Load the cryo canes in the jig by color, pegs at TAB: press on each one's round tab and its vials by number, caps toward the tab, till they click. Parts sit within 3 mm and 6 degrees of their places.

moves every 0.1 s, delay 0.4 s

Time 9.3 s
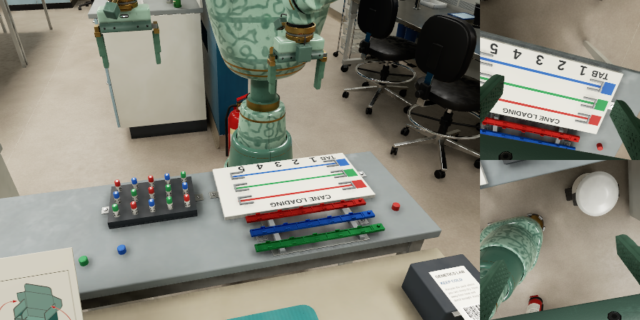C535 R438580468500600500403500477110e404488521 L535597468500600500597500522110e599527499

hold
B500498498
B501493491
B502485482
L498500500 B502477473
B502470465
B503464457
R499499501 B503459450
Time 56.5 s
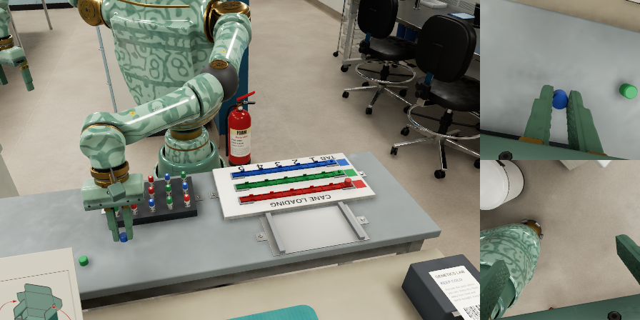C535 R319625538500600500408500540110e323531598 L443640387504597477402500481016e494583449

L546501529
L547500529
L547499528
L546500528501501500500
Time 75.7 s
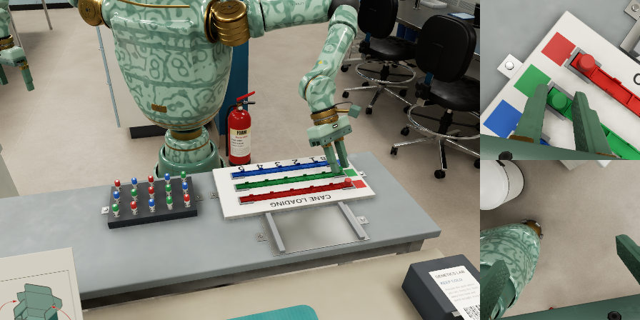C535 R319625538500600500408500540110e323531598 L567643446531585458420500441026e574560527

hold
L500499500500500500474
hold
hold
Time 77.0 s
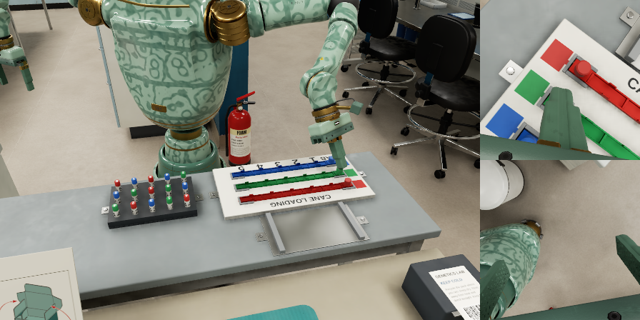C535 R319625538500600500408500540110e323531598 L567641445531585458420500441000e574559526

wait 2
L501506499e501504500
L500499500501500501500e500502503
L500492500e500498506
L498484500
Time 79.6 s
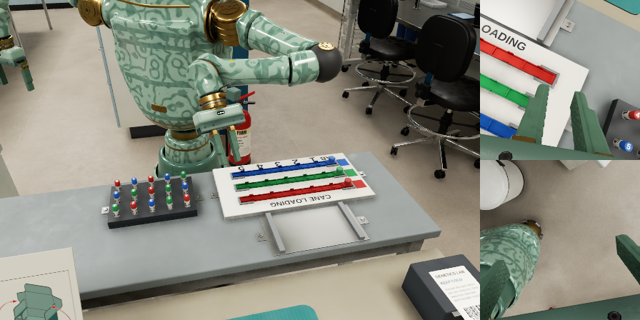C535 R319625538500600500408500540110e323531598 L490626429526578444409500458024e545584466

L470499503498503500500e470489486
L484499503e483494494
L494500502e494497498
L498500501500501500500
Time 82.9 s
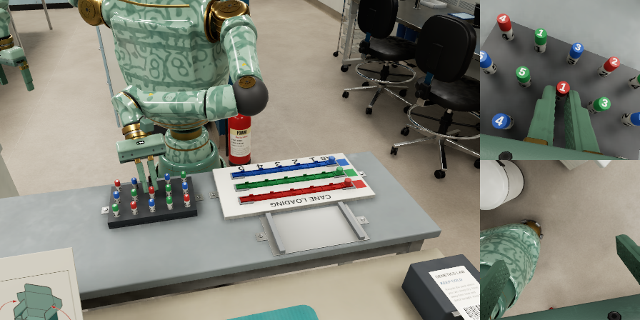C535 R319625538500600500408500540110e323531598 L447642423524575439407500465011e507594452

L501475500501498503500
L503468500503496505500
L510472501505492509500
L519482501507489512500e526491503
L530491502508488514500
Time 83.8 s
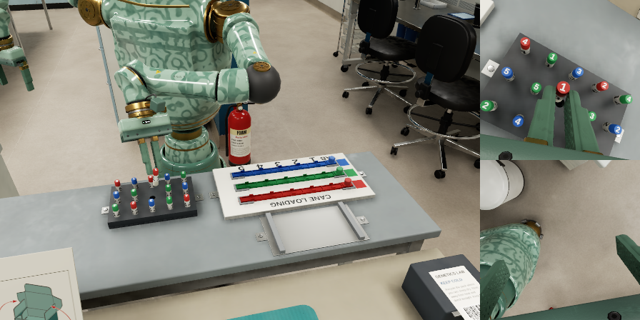C535 R319625538500600500408500540110e323531598 L455628424517585449414488451011e518585452

L549500504508487514500
L549499505508488514500
L548499505508488514500
L549499505508488514500
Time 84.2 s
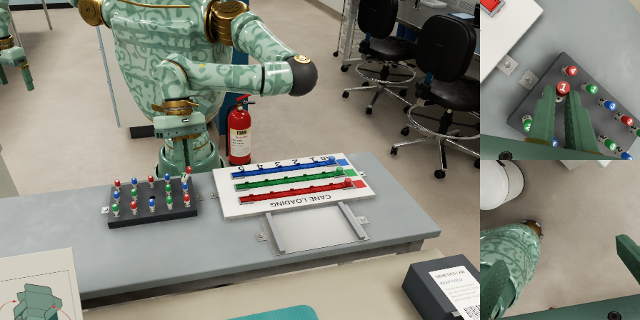C535 R319625538500600500408500540110e323531598 L474628425506592462428478434011e541584463

L549499504507488514500
L548500505507488514500
L548500505508488514500
L548500505508488514500
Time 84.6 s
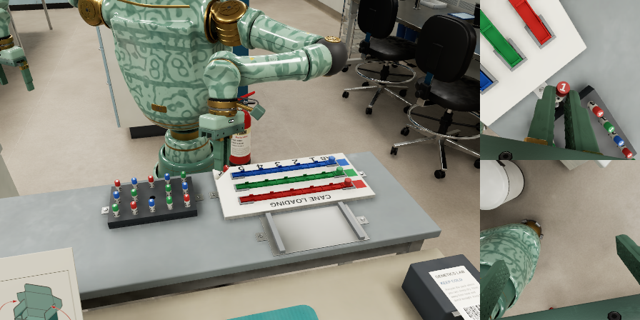C535 R319625538500600500408500540110e323531598 L495628427492596473446473420011e560576481

L548500505508488514500
L549502505508488514500
L549504505508488514500
L549508506507488514500e504499515
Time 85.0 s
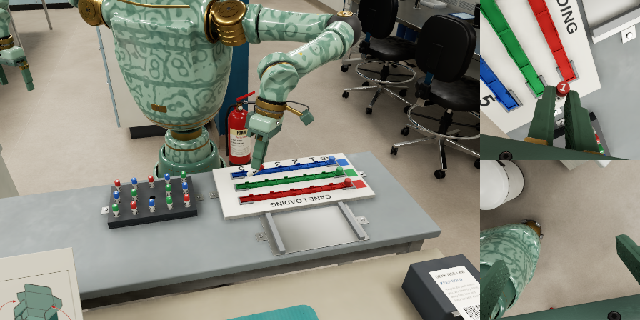C535 R319625538500600500408500540110e323531598 L515628429476595481467474409011e569566498

L548512506507488514500
L547515506508488514500
L545515505508489514500
L535512504506491511500
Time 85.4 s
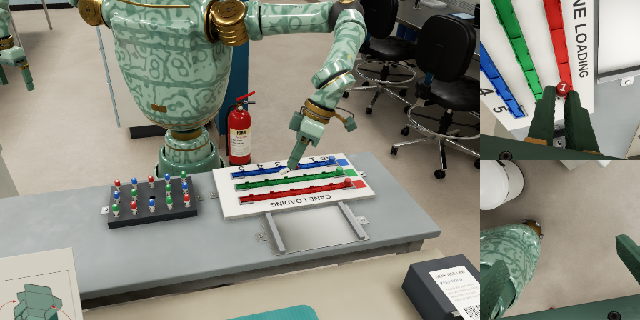C535 R319625538500600500408500540110e323531598 L536630430460590486489480403011e572562507

L522508502504492508500e500513498
L516507503504493507500e502524500
Re500499500 L513507502504494507500e501529500
Re500499501 L511506501504494507500e499528499
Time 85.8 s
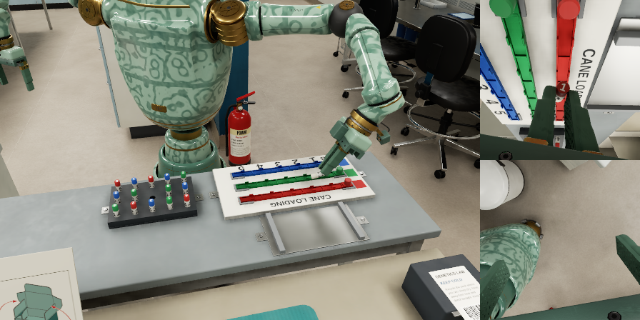C535 R319625538500600500408500540110e323531598 L554636432445582487507489401011e572565506

Re500500500 L507505501504495506500e498523499
L503503501503497504500e498514499
hold
hold
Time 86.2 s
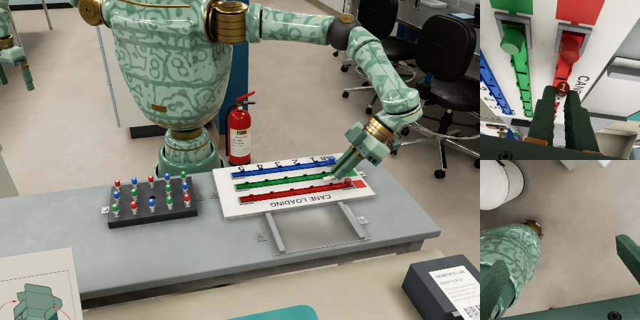C535 R319625538500600500408500540110e323531598 L560639433437577486517497402011e572576506

hold
hold
hold
L499499500
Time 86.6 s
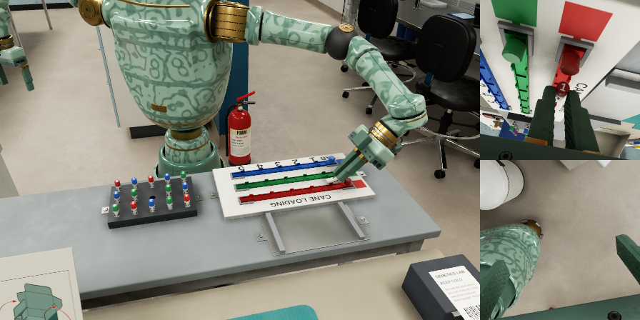C535 R319625538500600500408500540110e323531598 L561640433435575487520500402011e572579506

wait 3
L501505500
L501510500499500500500
L501509500
L500507500e499505501
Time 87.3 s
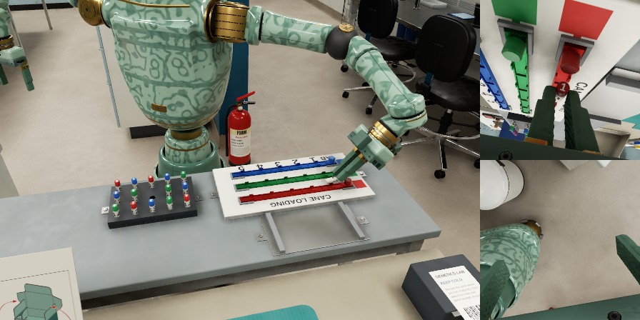C535 R319625538500600500408500540110e323531598 L561639433435575487520500402011e572579506

L498504500
L496503499
L497502500
L499503500
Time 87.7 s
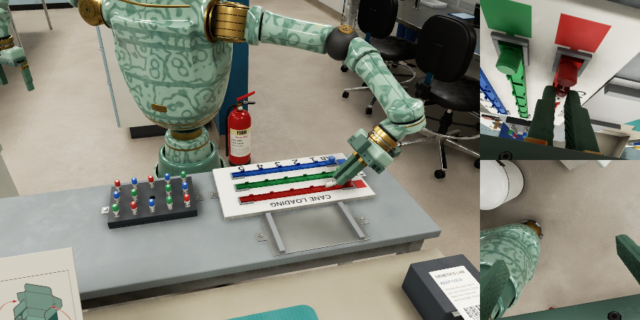C535 R319625538500600500408500540110e323531598 L561643433435575486520499402011e571580505

hold
L501502500500500500512
hold
hold
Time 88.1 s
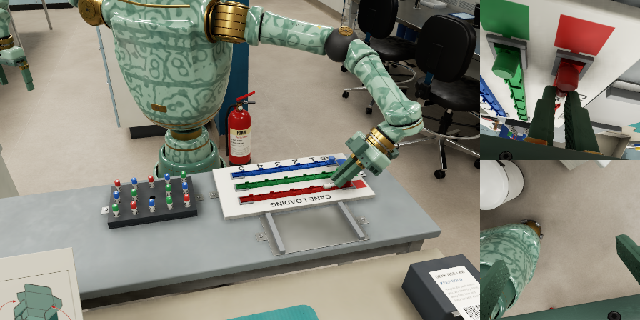C535 R319625538500600500408500540110e323531598 L560644433435575486520499402011e571581505

hold
hold
L500495501
L501491501
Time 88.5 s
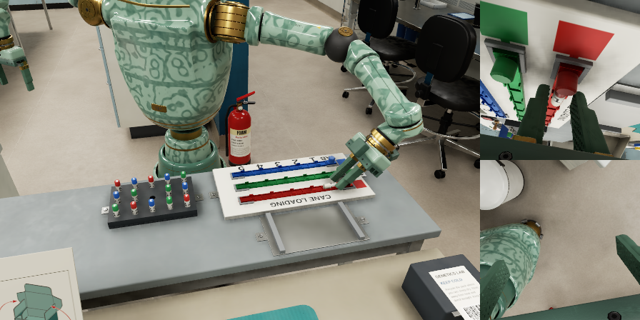C535 R319625538500600500408500540110e323531598 L560645433435575486520499402023e571581504

L501492501
L500496500
L500498500
hold
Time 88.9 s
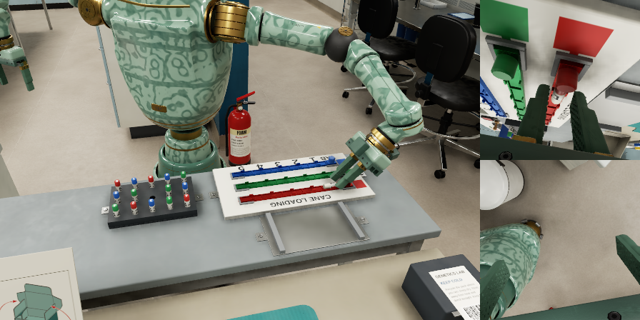C535 R319625538500600500408500540110e323531598 L560643433435575486520499402023e571581505

hold
L500500500500500500477
hold
hold
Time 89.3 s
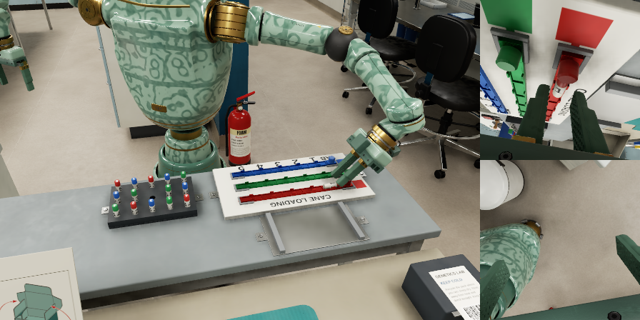C535 R319625538500600500408500540110e323531598 L560642433435575486520499402023e572580506

hold
hold
L499503500500500499500
L499506500
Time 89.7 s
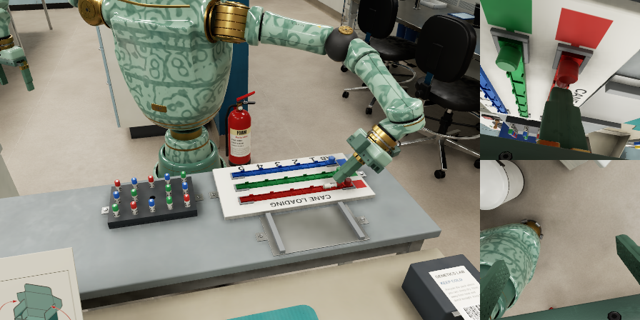C535 R319625538500600500408500540110e323531598 L560642433435575486520499402000e571580505

L499508500501500499500
L498510500
L498511500501500498500
L498512500
hold
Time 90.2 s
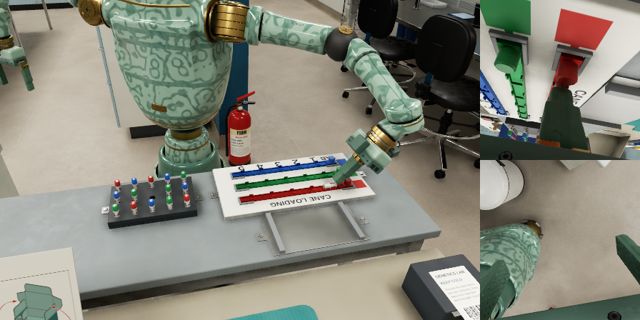C535 R319625538500600500408500540110e323531598 L560643433436575486520499402000e571580505

hold
hold
L499505501501500501500
L501499501
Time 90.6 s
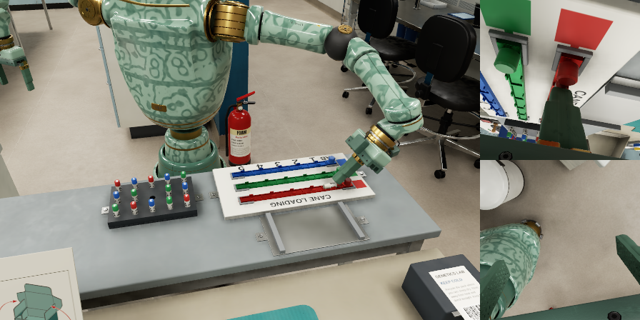C535 R319626538500600500408500540110e323531598 L560643433436576486520498402000e571580505

L500492501
L499485500499501499500
L494477499497504496500
L487473497495507491524
L476479495494510488500
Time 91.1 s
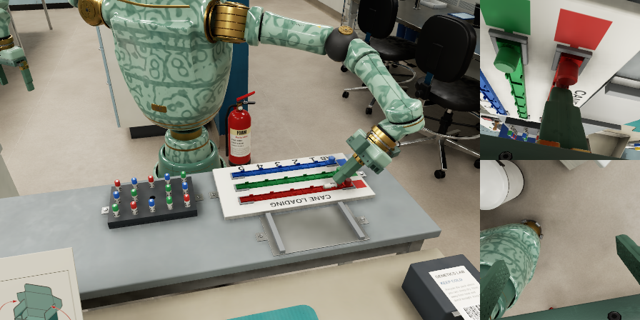C535 R319625538500600500408500540110e323531598 L560642432436575486520499402000e572580506

L466489493493511487500e501500504
L458496492493512487500e499502498
L454498491493512486500
L452499490492512486500
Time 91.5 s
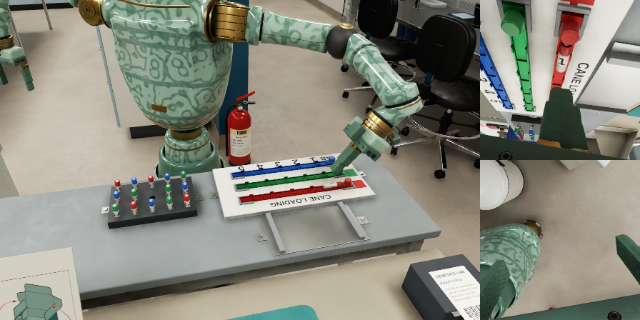C535 R319625538500600500408500540110e323531598 L555632431443581487510491401024e573579509

L453500491492512487500
L451499490492512487500
L452499490493511486500
L451500491493511486500
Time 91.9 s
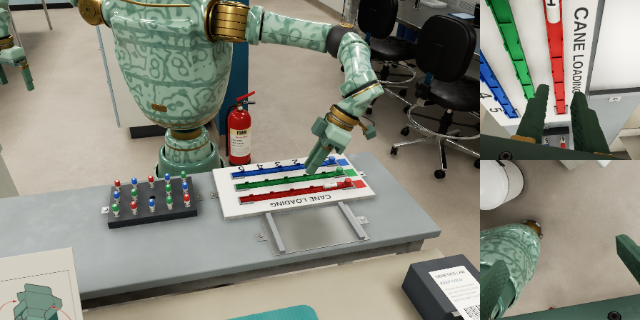C535 R319625538500600500408500540110e323530598 L536631428459590486490481402024e572578507

L451499491493512487500
L452499491493512487500
L452499490492512486500
L453500491492512486500
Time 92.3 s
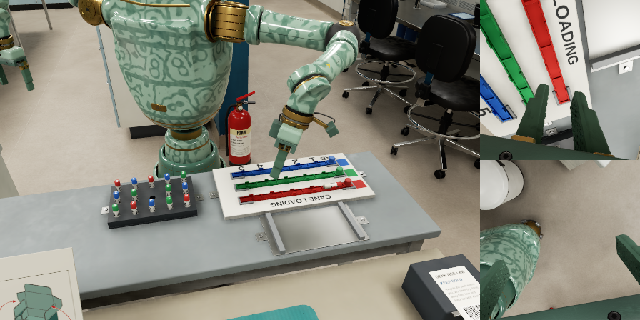C535 R319625538500600500408500540110e323530598 L516631424475595482470474408024e568574495

L452500491492512487500e465486457
L452500491493511487500
L452499490492511486500
L453500491492512486500
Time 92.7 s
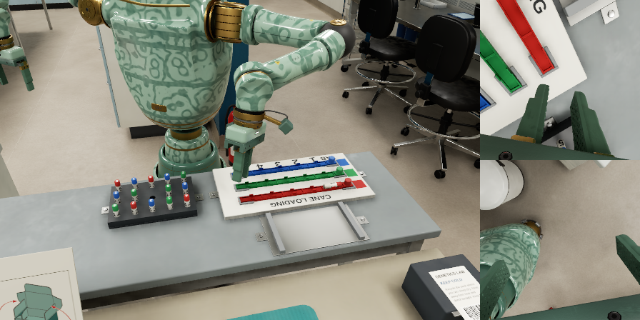C535 R319625538500600500408500540110e323530598 L495631420491596474449473419024e558569478

L453501492493512487500
L452502491493512487500
L451503491492512486500
L452504491492511486500
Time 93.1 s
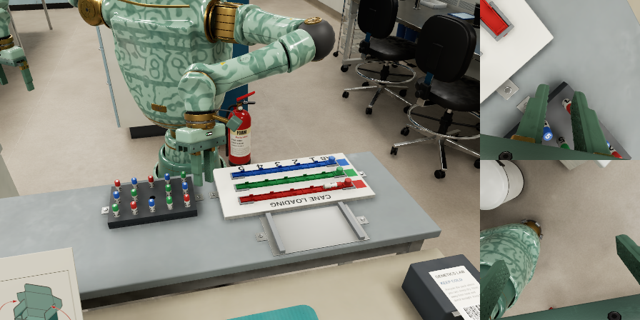C535 R319625538500600500408500540110e323530598 L475631416505593464431477432024e539564461

L454505492493511487500e440498487
L461505494493512487500
L469504495492512487500
L480503497493510489500
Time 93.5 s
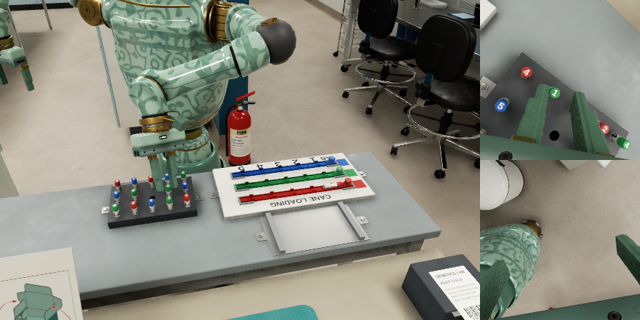C535 R319625538500600500408500540110e323530598 L454633413516587453417486447024e513562450

L489501498496507493500
L496500499498504496500
hold
hold
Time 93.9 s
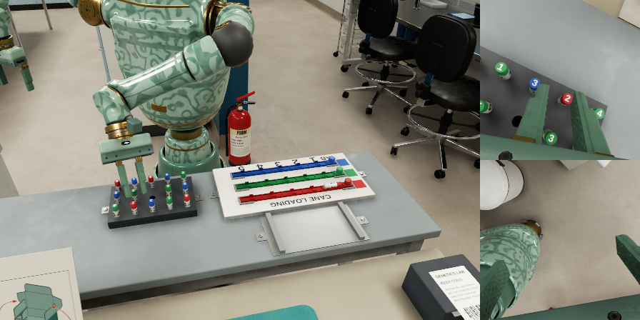C535 R319625538500600500408500540110e323531598 L441635410523578441408498461024e494563448

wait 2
L501505501
L501510501
L500514501
L500515501
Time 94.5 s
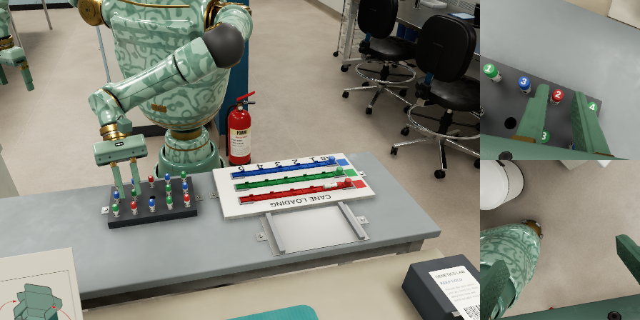C535 R319625538500600500408500540110e323531598 L440635410523576439406500465024e492563448

L500512501
L501508501
hold
hold
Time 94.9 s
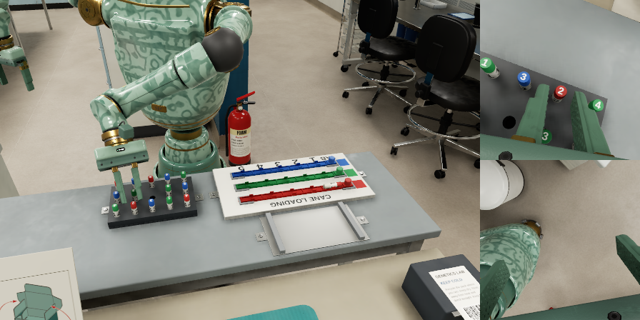C535 R319625538500600500408500540110e323531598 L440640410523576439406500465024e491566448

hold
L500499500500500500476
hold
hold
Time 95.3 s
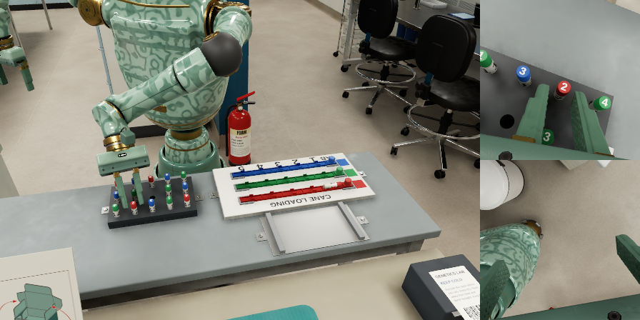C535 R319625538500600500408500540110e323531598 L440643410523576439406500465024e491567448

hold
L500496500
L500490500
L500480501500499502500
L501471501501497504500
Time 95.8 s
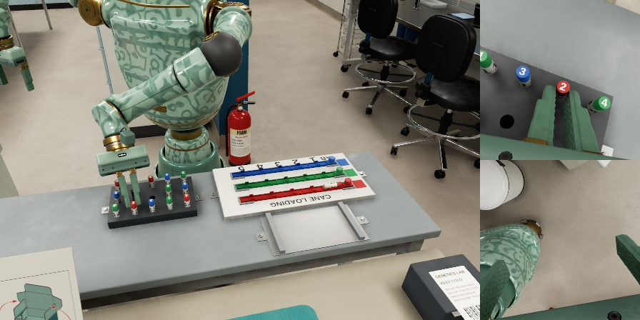C535 R319625538500600500408500540110e323531598 L440642410523576439406500465011e491567448

L505470501504494507500
L512478502506491511500
L522488503507488514500
L533495506508488514500
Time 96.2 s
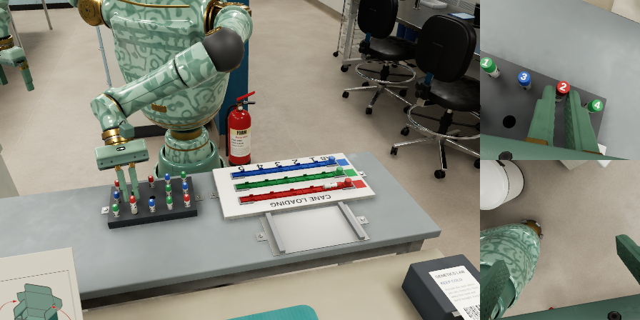C535 R319625538500600500408500540110e323531598 L440635410522577440407498463011e494563448

L541498508508488514500
L545500509508488514500
L546500508508488514500
L547500509508488514500
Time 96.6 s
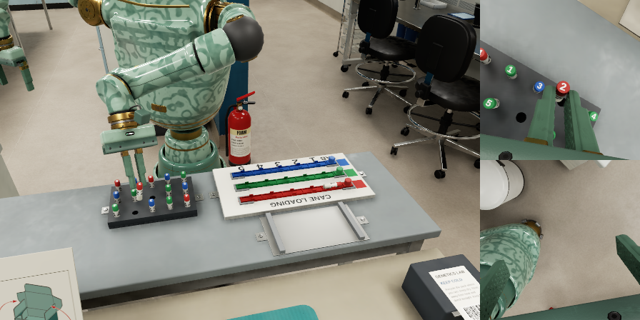C535 R319625538500600500408500540110e323531598 L448629412516586451415486449011e508559450

L547500509508488514500
L547499509508487514500
L547499509508487514500
L546500510508488514500
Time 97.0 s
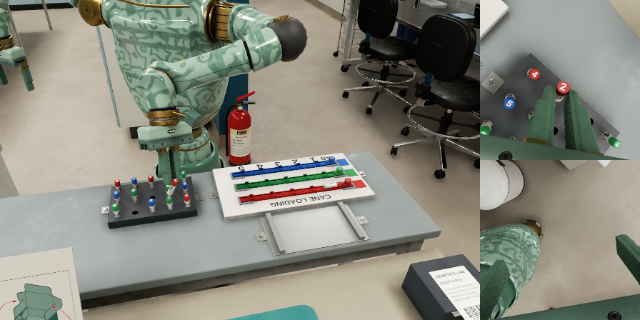C535 R319625538500600500408500540110e323531598 L468629415505593463429477433011e532562457

L547500510508488514500
L548500509508488514500
L547500509508488514500
L546501510508488514500
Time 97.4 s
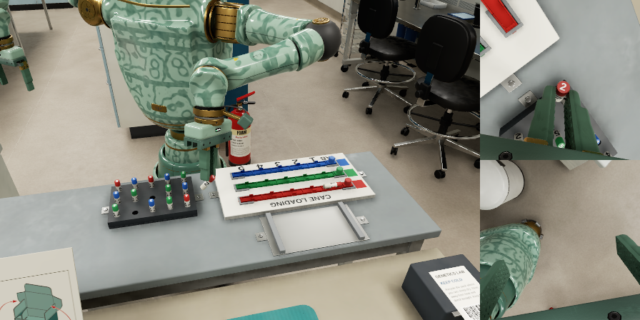C535 R319625538500600500408500540110e323531598 L487628419491596473448472419011e553567472

L547501510508488514500
L547503509508488514500e514511535
L546506509508488514500e511513532
L547510509507488514500
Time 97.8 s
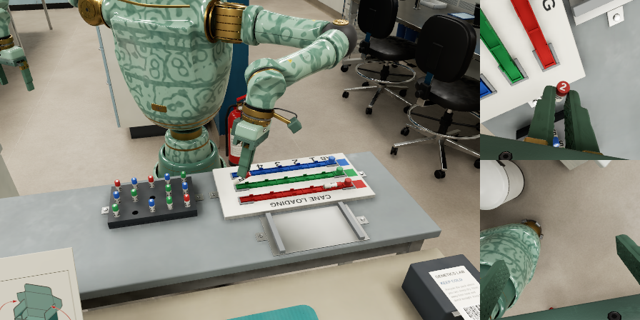C535 R319625538500600500408500540110e323531598 L507629422474595482469474408011e566572490

L546514510507488514500
L546516511508488514500
L542515509508488514500
L534514507508488514500
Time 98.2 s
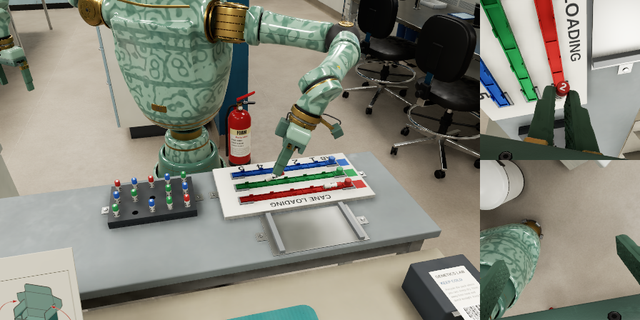C535 R319625538500600500408500540110e323531598 L527631426458589486491480402011e571577503

L525512505507489512500
L515509503505491509500
L507505502503495506500
hold
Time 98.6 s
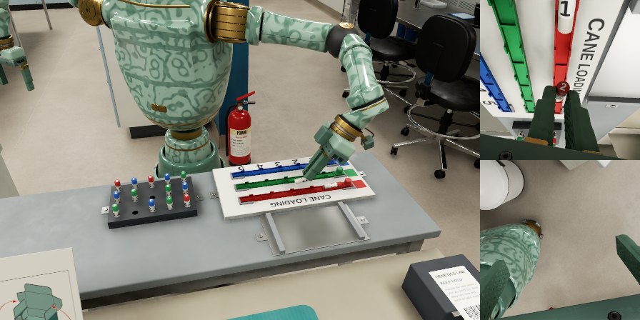C535 R319625538500600500408500540110e323531598 L544637429442580487511492401011e572579508

hold
hold
L500503500501500500500
L500507499
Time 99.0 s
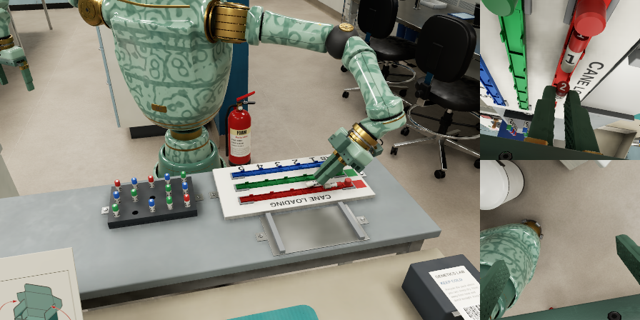C535 R319625538500600500408500540110e323531598 L548640430435575486520499402011e572579507

L499508499
L499506500
L498503500
L497502500
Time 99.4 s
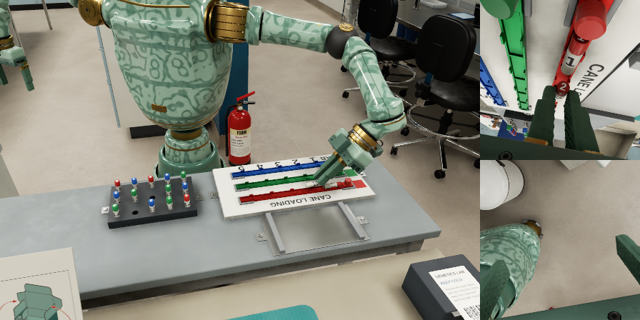C535 R319625538500600500408500540110e323531598 L548641430435575487520500402011e572579506

L498503500
L499503500
L500503500
L500502500500500499512
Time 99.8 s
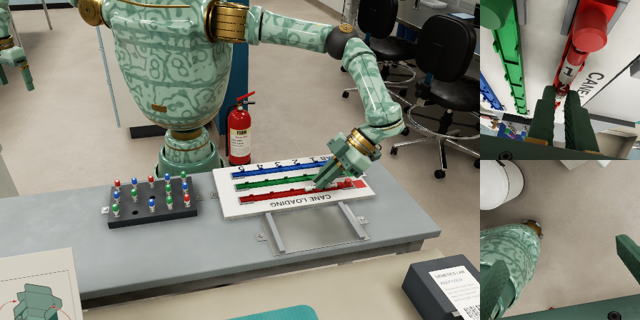C535 R319625538500600500408500540110e323531598 L547643430435575487520500402011e572579505

hold
hold
hold
L500498500
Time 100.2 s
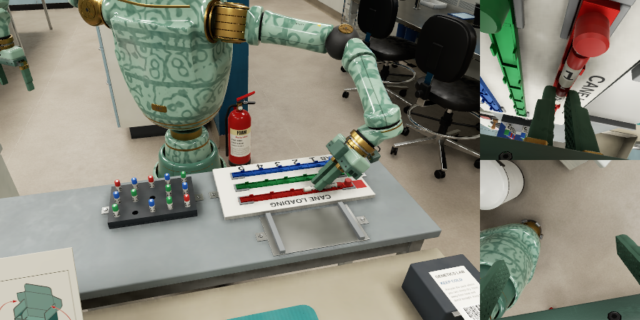C535 R319625538500600500408500540110e323531598 L547644430435575486520500402011e571579505

L500495500
L501492501
L501493501
L501495501e500504503
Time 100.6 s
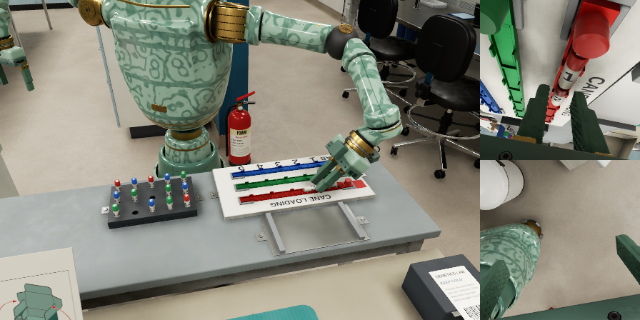C535 R319625538500600500408500540110e323531598 L547644430436575486520499402023e571579505

L500498500
hold
hold
L500500500500500500477
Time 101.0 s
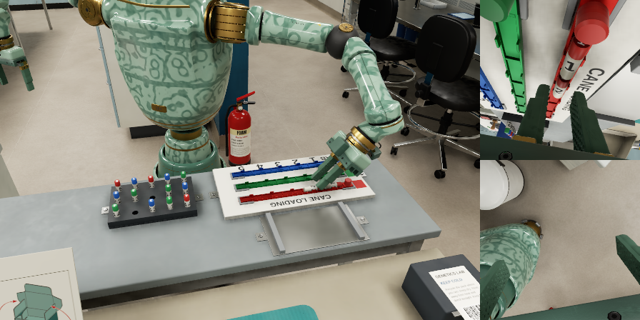C535 R319625538500600500408500540110e323531598 L547642430436575486520499402023e572579506

hold
hold
hold
hold
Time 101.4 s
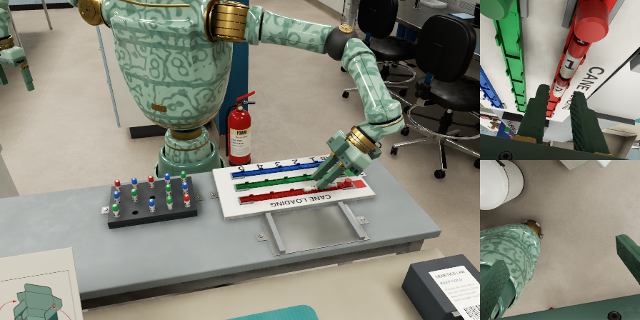C535 R319625538500600500408500540110e323531598 L547642430436575486520499402006e572580506

L499503501
L499506501
L499507500501500499500
L498509500
L498511500
L498511500501500499500
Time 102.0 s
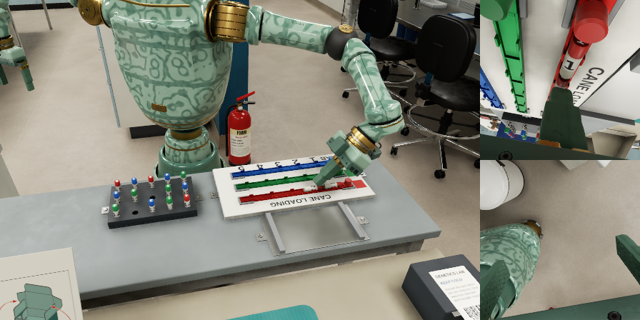C535 R319625538500600500408500540110e323530598 L547643430436575486520499402000e572580506

hold
hold
L500505500501500500500
L501498500500500501500
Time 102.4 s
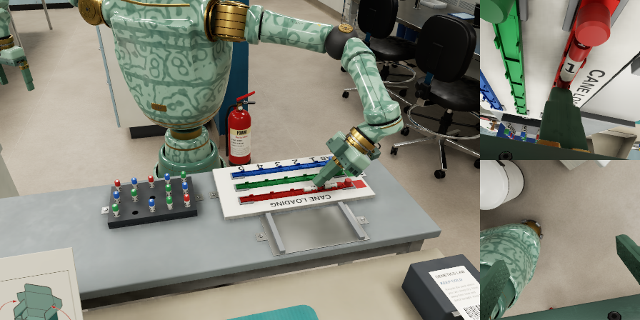C535 R319625538500600500408500539110e323530598 L547643430436576486520499402000e572580505

L501492500
L499485500499501499500
L495477501497504495500
L490473500495507491524
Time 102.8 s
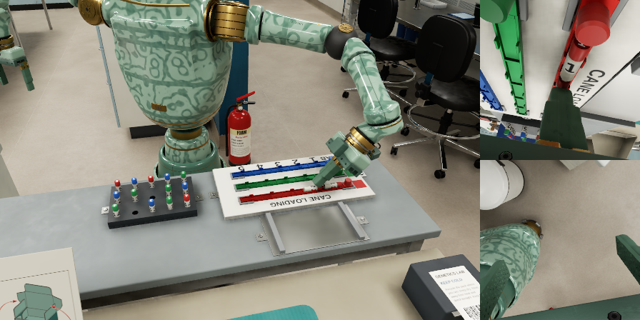C535 R319625538500600500408500540110e323531598 L547643430436576487520500402000e572580505

L483479500494510488500
L475489501493512487500
L467496501493512486500
L461498501493512486500e499499496
